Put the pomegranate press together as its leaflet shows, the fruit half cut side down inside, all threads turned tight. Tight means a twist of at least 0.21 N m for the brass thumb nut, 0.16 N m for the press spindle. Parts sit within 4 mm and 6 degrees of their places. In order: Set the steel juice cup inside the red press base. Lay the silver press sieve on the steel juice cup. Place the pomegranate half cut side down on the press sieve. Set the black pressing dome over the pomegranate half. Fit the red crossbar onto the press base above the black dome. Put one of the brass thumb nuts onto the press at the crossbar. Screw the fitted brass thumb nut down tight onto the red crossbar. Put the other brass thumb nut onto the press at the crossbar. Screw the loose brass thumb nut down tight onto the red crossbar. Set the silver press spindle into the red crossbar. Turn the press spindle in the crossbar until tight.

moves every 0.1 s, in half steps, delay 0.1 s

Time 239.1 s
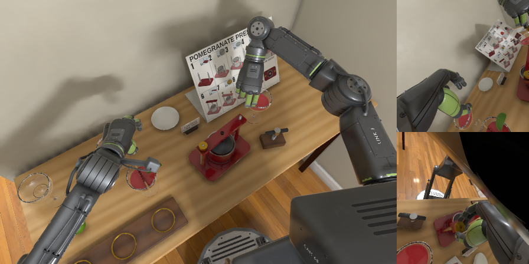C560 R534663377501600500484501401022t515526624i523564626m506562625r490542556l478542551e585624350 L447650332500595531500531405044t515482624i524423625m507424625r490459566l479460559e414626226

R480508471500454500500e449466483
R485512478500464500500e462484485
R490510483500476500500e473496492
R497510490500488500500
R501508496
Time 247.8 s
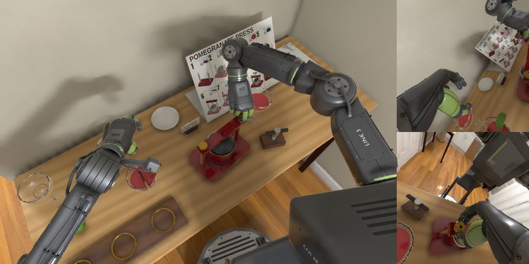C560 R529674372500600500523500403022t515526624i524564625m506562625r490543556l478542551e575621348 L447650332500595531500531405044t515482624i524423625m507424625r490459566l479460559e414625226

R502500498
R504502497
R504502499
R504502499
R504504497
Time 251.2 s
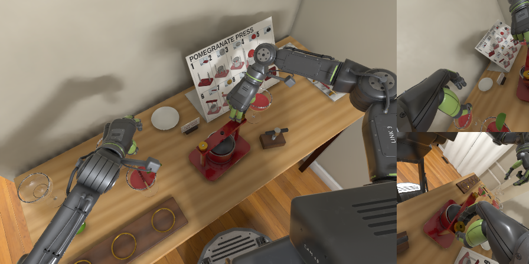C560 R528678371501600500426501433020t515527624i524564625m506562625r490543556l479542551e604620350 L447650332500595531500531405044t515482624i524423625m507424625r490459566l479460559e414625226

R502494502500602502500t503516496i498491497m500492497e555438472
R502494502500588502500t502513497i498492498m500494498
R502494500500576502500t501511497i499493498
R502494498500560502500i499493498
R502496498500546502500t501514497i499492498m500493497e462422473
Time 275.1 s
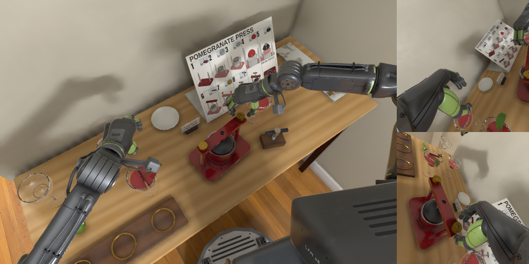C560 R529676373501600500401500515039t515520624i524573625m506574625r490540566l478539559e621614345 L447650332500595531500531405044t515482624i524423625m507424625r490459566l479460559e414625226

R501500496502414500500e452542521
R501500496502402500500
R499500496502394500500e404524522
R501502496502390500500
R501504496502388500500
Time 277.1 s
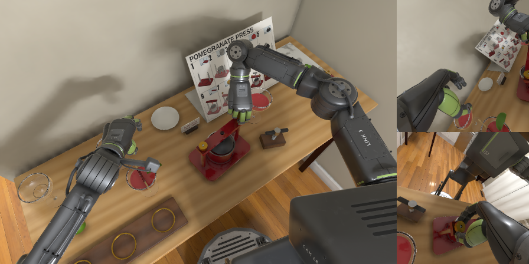C560 R529677372500600500502500400025t515527624i524567626m506567625r490540566l479539559e580627350 L446650331500595531500531405044t515482624i524423625m507424625r490459566l479460559e414625226

R502494502498600502500t505539481i497480493m499481491e600494506
R502492500498606502500t505539481i497477492m499479491r500500497l501500498
R502492502500608502500m500479490l501501498
R500490502500608502500t504538481r500500497l501501498e598474482
R501490504500606502500t503537481r500500497l500500498e580460479
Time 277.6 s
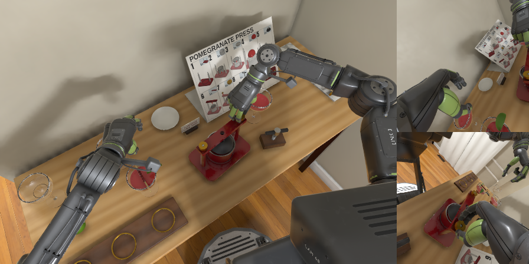C560 R529678372501600500423501436020t517531623i523567625m505566625r490540562l479540555e607626351 L447650332500595531500531405044t515482624i524423625m507424625r490459566l479460559e414626226

R501490504501594504500t502535483i497479492m498481491l500500498e561456477
R500490502501582504500t501532485i497481493m497483492r500501497l500500498e535442479
R501490504500576502500t501529487i497483494m498485493l500501498e513430480
R499490504500568502500t501528489i498484495m500486494e499426480
R501490504502562502500t500527489r499501499l500501499e487432482
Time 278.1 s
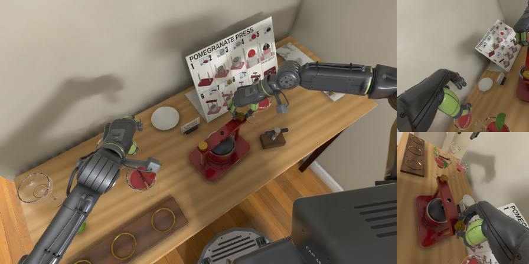C560 R529678372501600499401501516020t517531624i524567625m506565625r490541558l479540552e620613345 L447650331500595531500531405044t515482624i524423625m507424625r490459566l479460559e414625226

R501490504502562502500t500528489r499501499l500501499e484454488
R500492502500564500500i497485495m499487495e488488500
R501492504500570500500t501528489i497486496r500501499e488518512
R503492504502574500500i497487496e478524515
R503492506502586500500t503527490
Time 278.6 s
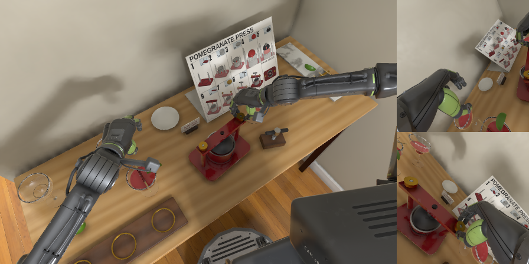C560 R529678372500600498429502570021t514530624i524566625m506566625r490542556l478542551e617606344 L447650332500595531500531405044t515482624i524423625m507424625r490459566l479460559e414625226

R503494506500600498500
R503494506500608498500
R503494506502608498500t502527490m499489495e398486506
R505496503502608498500
R507496503500610498500t502527490i498489496m500490496e400496496
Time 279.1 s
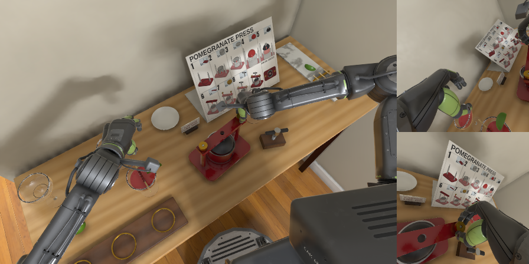C560 R529678372499600499511501599021t515528624i524565625m506565625r490543556l478542551e599605347 L446650331500595531500531405044t515482624i524423625m507424625r490459566l479460559e414625226

R507496503500610498500e406502491
R508496503499608496500t502528489
R508496501500596498500t503529488i498489496m500489495
R508496501500580498500t504530488i498488496e451522495
R508496499500550498500t505531487m499488495
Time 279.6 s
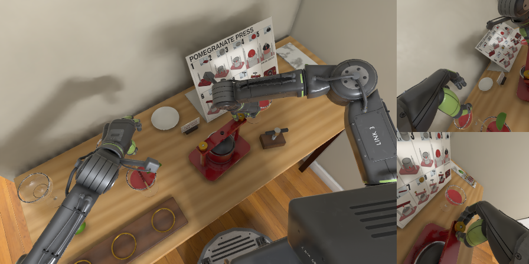C560 R529677372499600500588501547021t513528624i524565625m506565625r490543556l478542551e577608346 L446650332500595531500531405044t515482624i524423625m507424625r490459566l479460559e414625226

R508496499500520498500t505534485i498486495m499486494
hold
Rt505535485
R504498497500500500500
hold
hold
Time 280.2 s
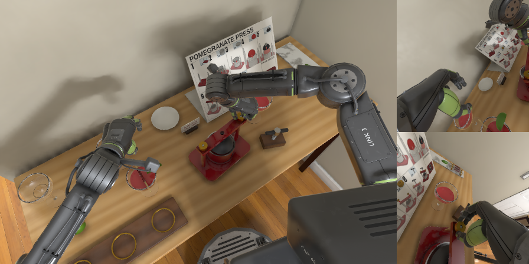C560 R529677372499600500597501526021t514529624i524565625m505565625r490543556l478542551e574610345 L447650332500595531500531405044t515482624i524423625m507424625r490459566l479460559e414625226

hold
R502498498500500500500
hold
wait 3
R506498499t503520494i499491498m500492497
R508496501500500498500t500502500i500499500m500499500
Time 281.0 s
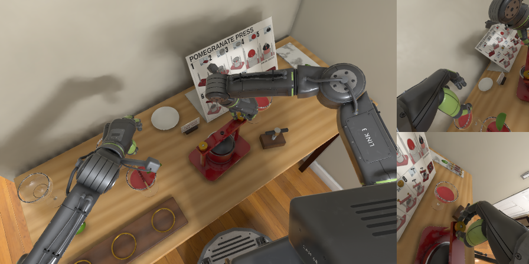C560 R529677372499600500597501526021t514529624i524565625m505565625r490543556l478542551e573610345 L447650332500595531500531405044t515482624i524423625m507424625r490459566l479460559e414626226

R510496501t500498500i500502500m500502500
Rt500497500i500504500m500504500
R506498499500500500500t500492499i500509500m500509500r500499502l500499501
Ri500506500m500507500r500499504l500499504
Rt501494499m501504500l500498506
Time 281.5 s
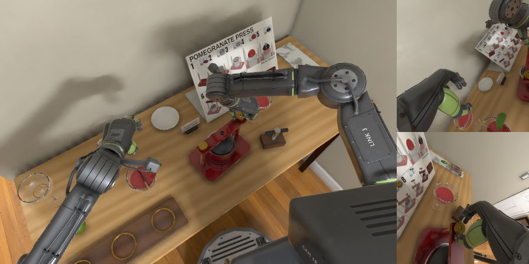C560 R529677373500600500597500526035t514522624i524572625m505571625r490542557l478541551e574610345 L447650332500595531500531405044t515482624i524423625m507424625r490459566l479460559e414626226

Rt501499500r500499506l501499505
R502496498500490500500l500500502
R502496500500474500500t500502501i500501501r500499505l500500502
R502494500500448500500r500500502l500500502
R504492499502418500500r500500502
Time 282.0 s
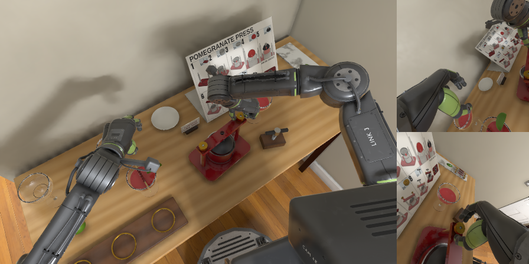C560 R529677373500600499592500539039t515519624i524574625m506573625r490540565l478540557e575609345 L446650332500595531500531405044t515482624i524423625m507424625r490459566l479460559e414626226

R504490499502398502500e565468501
R504492499502392502500l501500501e577470499
R502494500502392500500e585484500
R502496500502392500500
R502496500502390500500e599510498
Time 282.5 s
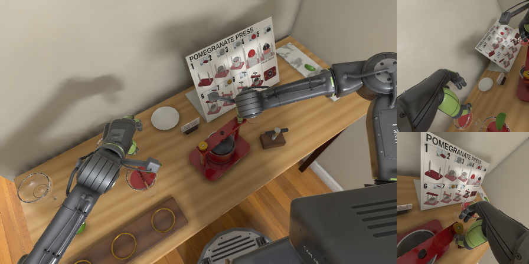C560 R529676373501600500521500598039t515520625i524574626m506573625r490540566l479540559e593603346 L447650331500595531500531405044t515482624i524423625m507424625r490459566l479460559e414626226

R502496500500390500500
R502496500500398502500e586520492
R504496499502410502500e563512489
R502496500502420502500
R502498502500426502500e532516496
